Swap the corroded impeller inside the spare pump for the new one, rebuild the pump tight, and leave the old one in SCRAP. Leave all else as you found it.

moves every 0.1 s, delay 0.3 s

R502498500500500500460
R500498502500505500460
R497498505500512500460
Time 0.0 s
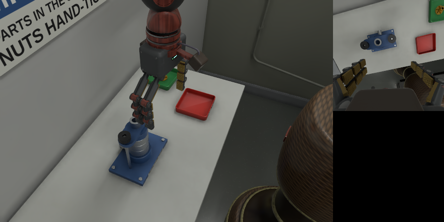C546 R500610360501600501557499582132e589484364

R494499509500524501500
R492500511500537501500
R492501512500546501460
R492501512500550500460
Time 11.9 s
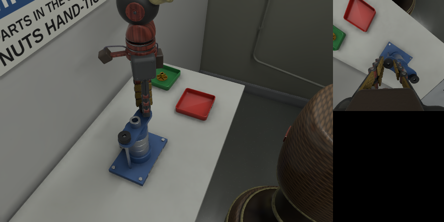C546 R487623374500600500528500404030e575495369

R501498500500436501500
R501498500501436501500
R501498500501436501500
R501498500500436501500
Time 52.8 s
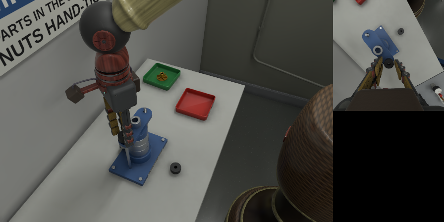C546 R475623350500600500553500415038e568501359

hold
R501498501500496500500
R501498501500475500500
R501498501500452501500
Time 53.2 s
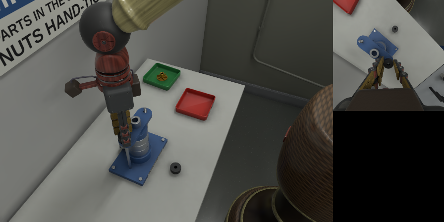C546 R476623349500600500531500405030e568501358

R500498501500438501500
R500498501500436501500
R500498501501436501500
R500498501501436501500
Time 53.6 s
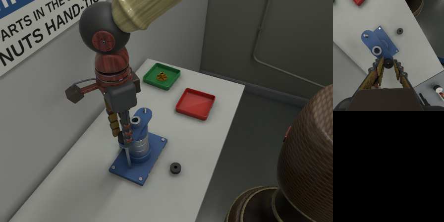C546 R476623349500600500559500420030e568501359

R500498500500435501500
R500498500500435501500
R500498500500435501500
R500498500500436501500
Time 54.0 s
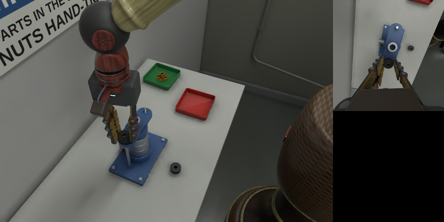C546 R476623349500600500600500496030e567502359

R501498499500436502500
R501498499500436502500
R501498499500435501500
R501498499500435500500
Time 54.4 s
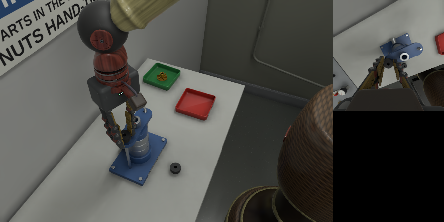C546 R475623349501600500565499576030e567502359

R502498499500436501500
R502498499500436501500
R502498499500436501500
R502498500501436501500
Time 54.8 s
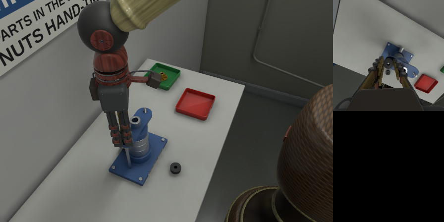C546 R475623349501600500480500598030e567502359

R503498500501436501500
R503498500501436501500
R503498500501436501500
R503498501500435501500
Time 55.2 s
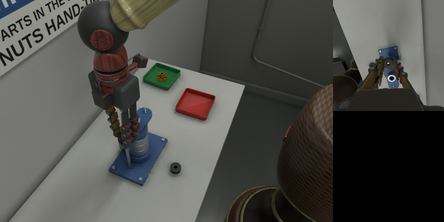C546 R475623349501600500411501546030e567502359

R503498501500435501500
R502498501500436501500
R502498501500436501500
R502498501500440501515
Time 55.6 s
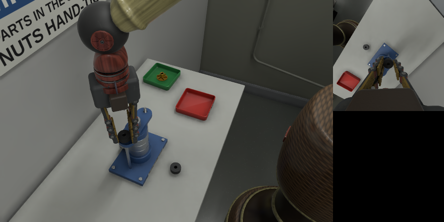C546 R475623349501600500409501459030e568501358

R502498501500461501508
R502498501500484501500
hold
R501498501
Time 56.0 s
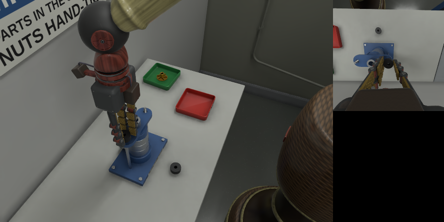C546 R476623349501600500474500403030e568501358

hold
R501498500
hold
hold
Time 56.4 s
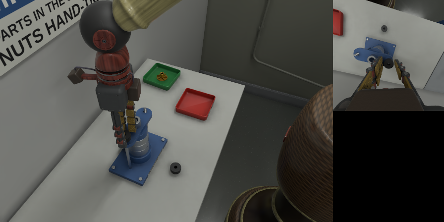C546 R476623349500600500488500401038e568501359

R502498500500525500500
R502498500500550500500
R501498500500563500500
R501498500499564500500
R501498499499564500500
